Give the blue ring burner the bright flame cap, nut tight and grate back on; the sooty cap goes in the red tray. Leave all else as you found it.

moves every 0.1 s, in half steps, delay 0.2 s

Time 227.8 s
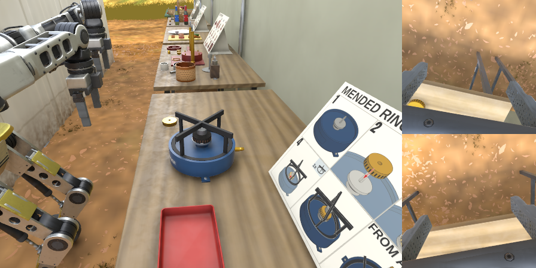C531 R423581413500600500488500599110e409537343 L408572488500600500488500599110e370527548

hold
B504500496
B514500487
B528499474
R504502499 L504502499 B542499462
B552498453
B558497447
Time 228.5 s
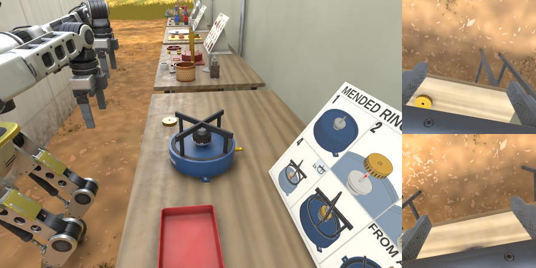C531 R432581407500600500495500600110e413537338 L422572483500600500495500600110e389527546

L501500499 B561497444
B560497445
B555497449
B547498457
B536499467
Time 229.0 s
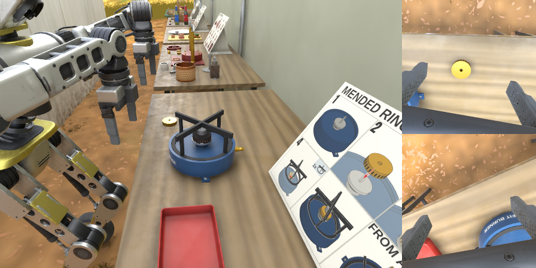C531 R457581386500600500515500599110e424537323 L463572463500600500515500599110e442527531

B523499479
B509500491
L497498503
R497498503
hold
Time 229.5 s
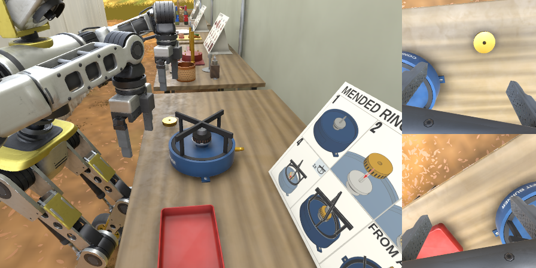C531 R465581378500600500522500598110e427537317 L475572454500600500522500598110e460527524

hold
hold
hold
R507502482500500500460 L511500480500496500460
R514504458500500500460 L526500460500492500460
R521508434500500500460 L538500436500488500460
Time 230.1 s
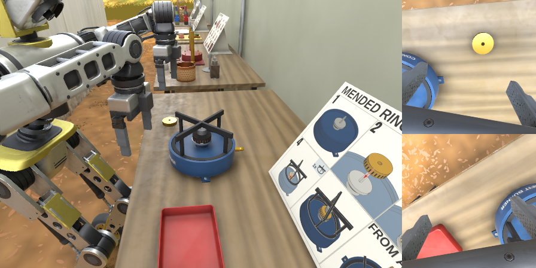C531 R464581378500600500522500598110e426537317 L475572454500600500521500598110e460527523

R527508419500500500473 L548500421500486500482
R530508414 L554500412500484500500
R528508418 L554500412500482500500
R523506435 L555500414499482499500
R516504456 L557500412499484499500e517492404
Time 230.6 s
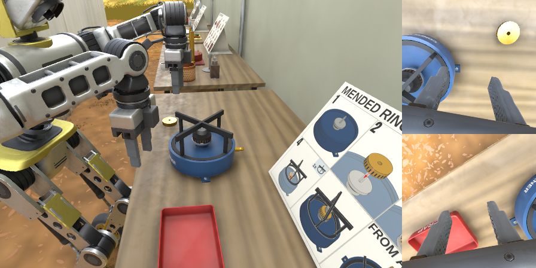C531 R471583359500600500522500598050e418540310 L487572435499600500509500600056e470525501

R509502477 L555500414499484499500
L551500418500484497500
L540500438501488499500
L527500456500492500500
L514500477
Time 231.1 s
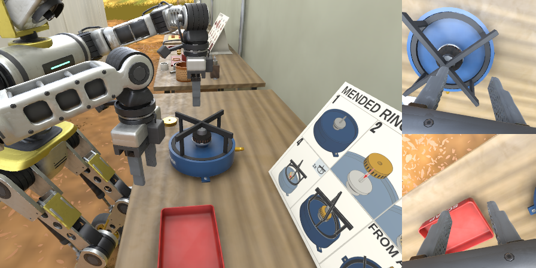C531 R474584350500600500522500598050e416541309 L501572412500600501493499600056e473525476

hold
L503500500499500499500
hold
L500502500
L497520497
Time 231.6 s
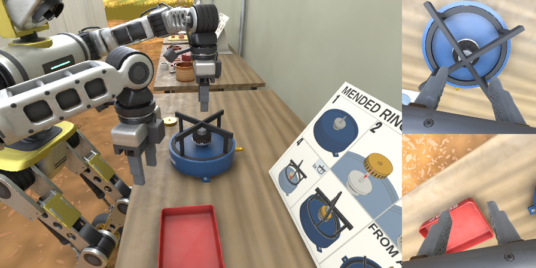C531 R474584351500600500522500598050e416541309 L504572408500600500491500600056e472525472

L497540494
L496560493
L496568493
L499558496
L500538497
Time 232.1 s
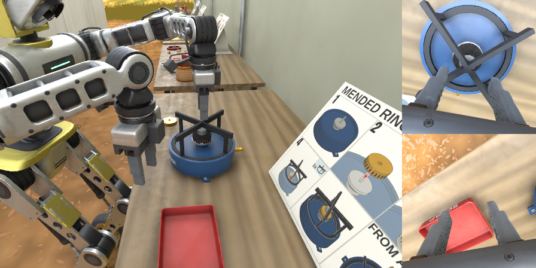C531 R474584351500600500522500598050e416541309 L503581407500600500491500600056e474531473

L500518500
hold
hold
L500500500
L500500500500500500460
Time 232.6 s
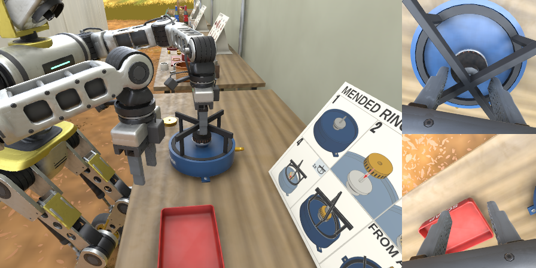C531 R474584351500600500522500598050e416541309 L503588407500600500491500600056e474533473

L500500500500500500460
L500500500500500500460
L500500500500500500490
L500496500500500500490
L500480500500500500490
R500500500500504500500 L501458501
R500498500500524500500 L506430511
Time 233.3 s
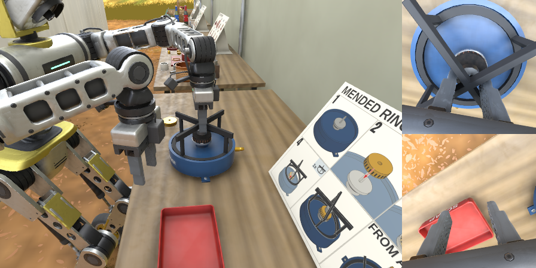C531 R474584351500600500522500598050e416541309 L503588407500600500491500600031e474533473

R500498500500548500500 L511416528
R499500501500576500500e496490499 L522428557
R499500501500600500500 L532452581e496478561
R500500500500610500500 L539476599e496488575
R500500500500612500500 L542492605e496500575
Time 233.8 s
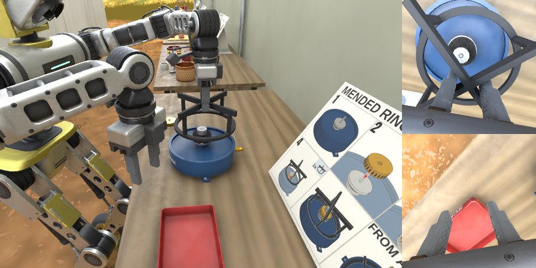C531 R474584351500600500561500579050e416539309 L507572415500600500491500600031e473526481

R499500499500612500500 L542508605e494510571
R500498500500612500500 L542518602e491512565
R500500500500612500500 L539530599
R500500500499612501500 L538544592
R499500499499614501500 L532564581
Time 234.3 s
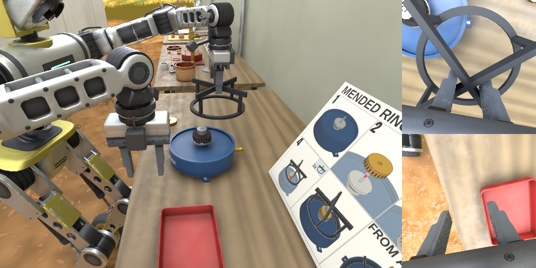C531 R474583351500600500599500487050e416538309 L518574443500600500491500600031e471528499

R497500500499614499500 L525578565
R497500500499612499500 L515584541
R500500500500608500500 L508580520
R500500500500590500500 L503558506
R500500500500564500500 L499534501
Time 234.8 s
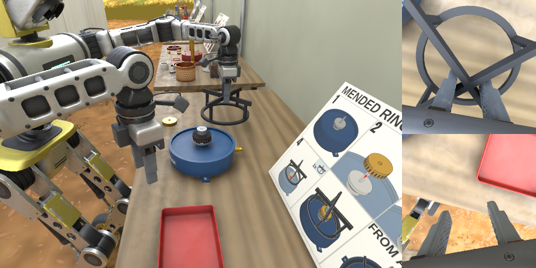C531 R474583351500600500539500408050e416538309 L525594460500600500491500600031e471539508

R499500499500534500500 L499510499
hold
hold
hold
hold
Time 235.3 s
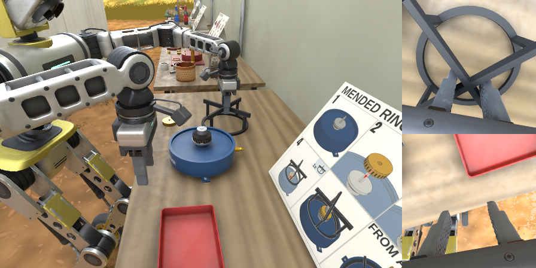C531 R474584351500600500500500400050e416538309 L525601461500600500491500600031e471541508

hold
R499498501 L497498500
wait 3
R508500517500508500500 L500500500500500500525
R520498540500516500500
R532498564500524500500e551488537
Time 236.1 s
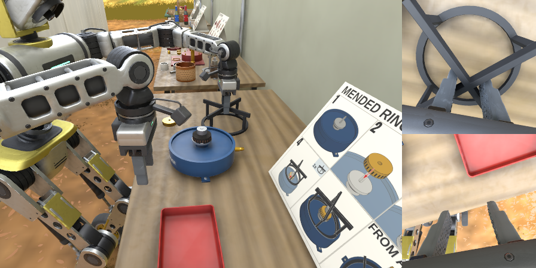C531 R474583351500600500499500400050e417538310 L525601461500600500491500600031e471541508

R541498578500530500500e561486550 L500500500
R546496586499532499500e566488561 L499488501
R548496588499532499500e563490567 L499470501
R546496589500534500500e559490571 L500452500
R545496588500534500500e554488577 L500446500
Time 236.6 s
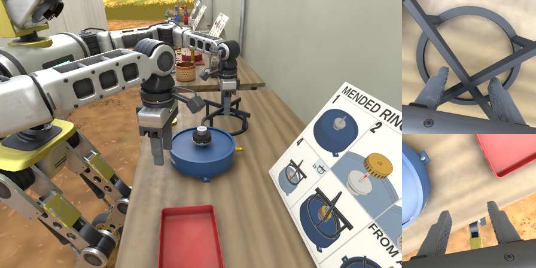C531 R484583370500600499474499403050e433535324 L525599461500600500491500600056e471539508

R545496588501532499500 L499452499
R548496588501532499500 L500466500
R546496586501532499500 L500482500
R542498579499530499500
R534498562499524499500 L500500500
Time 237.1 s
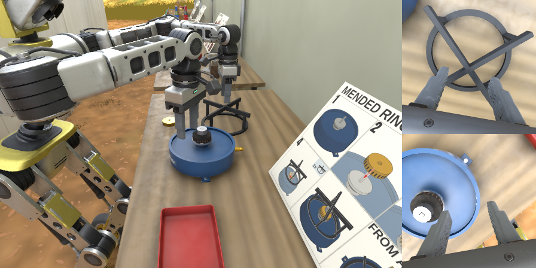C531 R497582394499600500446500416050e446533347 L525587461500600500491500600056e470535508

R523498542501518499500
R511500520
R504500507
hold
hold
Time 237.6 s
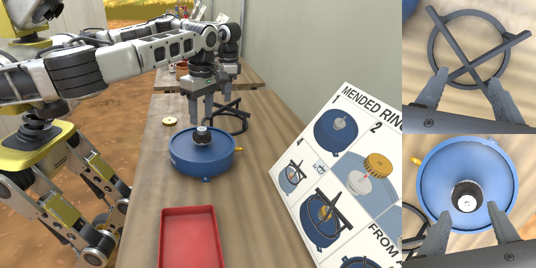C531 R503581406500600500433500426050e449533359 L525587461500600500491500600056e470535508

R500510500500506500500
R499520501500516500500
R499532501500524500500
R499536501500526500500
R500534500500524500500
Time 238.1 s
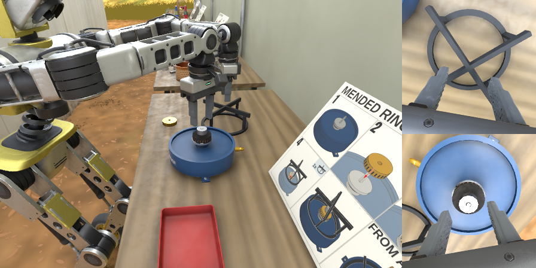C531 R503584407500600500427500431050e450534358 L525587461500600500491500600056e470535508

R500526500500518500500
R500518500500514500500
R500514500500510500500
R500508500500506500500
hold
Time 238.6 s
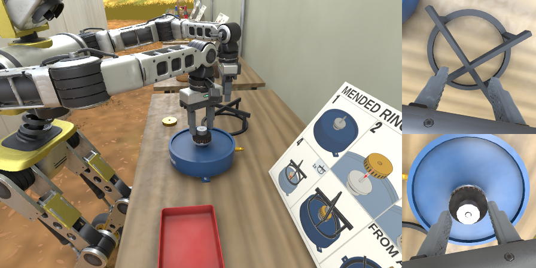C531 R503591407500600500416500446050e450537358 L525587461500600500491500600056e470535508

R500500500
hold
R500500500500500500460
R500500500500500500460
R500500500500500500460
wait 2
R500500500500500500460
R500500500499500501490
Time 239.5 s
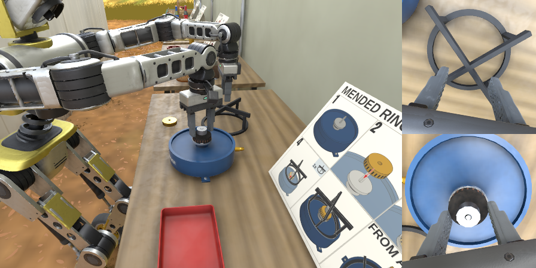C531 R503592407500600500415500447030e450538358 L525587461500600500491500600056e470535508

R500500500499500501490
R500500500500492500490
R500500500500458500500
R500500500500420500500
R500500500500400500500
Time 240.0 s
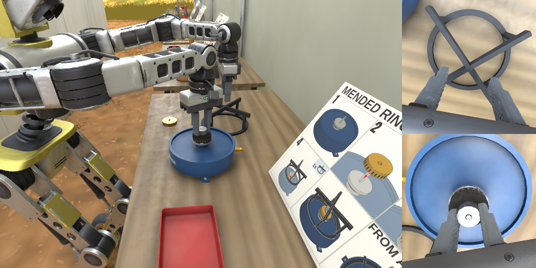C531 R503592407500600500418500442027e450538358 L525587461500600500491500600056e470535508

R500500500500396500500
R500500500500396500500
R501500501500396500500
R501500501500396500500
R501500501500396500500
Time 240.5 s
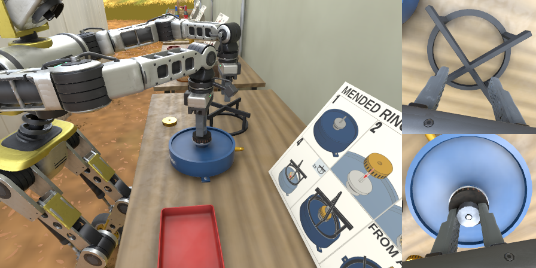C531 R503592407500600500496500400027e450539358 L525587461500600500491500600056e470535508

R500500503500396500500
R500500503500396500500
R500500503500396500500
R500500503500396500500
R499500504500396500500
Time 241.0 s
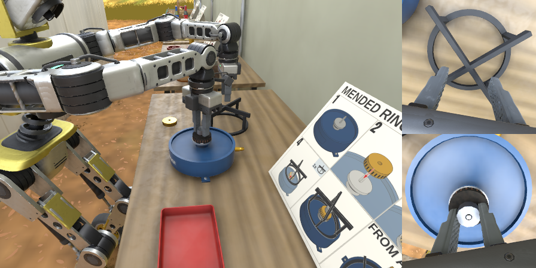C531 R503592406500600500580500440027e450540357 L525587461500600500491500600056e470535508

R499500504500396500500
R499498504500396500500
R499498504500396500500
R499496504500396500500
R497496506500396500500
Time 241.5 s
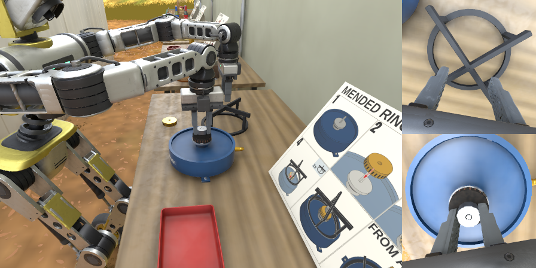C531 R503592406501600500595500531027e450540357 L525587461500600500491500600056e470535508

R496494504500396500500
R496494504500396500500
R496494504499396501500
R496494504499396501500
R497494503500396500500
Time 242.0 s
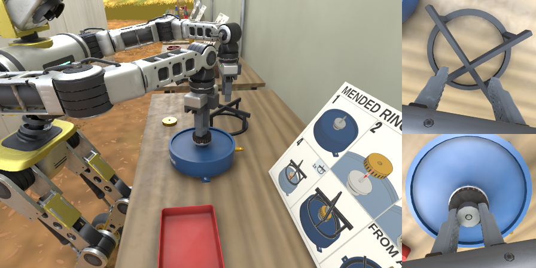C531 R504592407501600500529500596027e450541357 L525588461500600500491500600056e470535508

R496494501499402501500
R496494501499438501500
hold
hold
hold
